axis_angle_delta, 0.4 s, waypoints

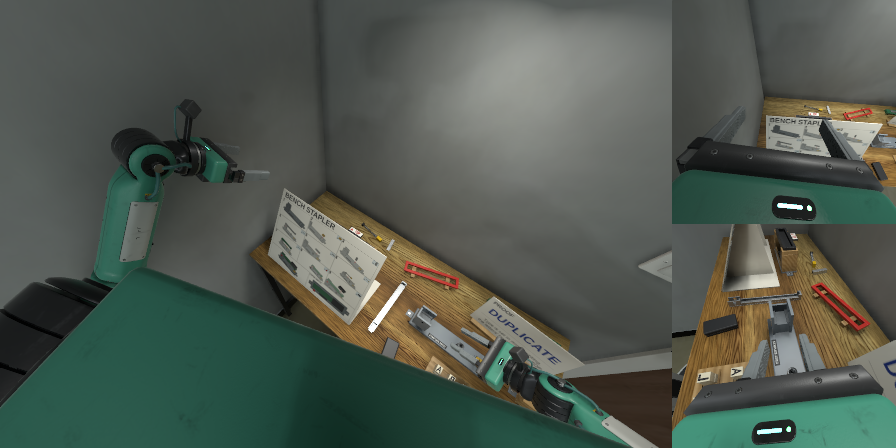R 370 -270 102, 45 72 -53, 89 -43 17, 45. L 492 375 474, 77 -29 -57, -41 -91 -9, 110. Base. Camera 123 24 836, 57 20 -80, 32 -95 0

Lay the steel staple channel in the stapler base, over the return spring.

right position: 0.0 3.2 2.3; rotation: -0.23 -0.36 0.90 26.0
left position: 0.0 0.0 0.0; rotation: -0.75 0.66 -0.04 0.1
base: 0.0 0.0 0.0
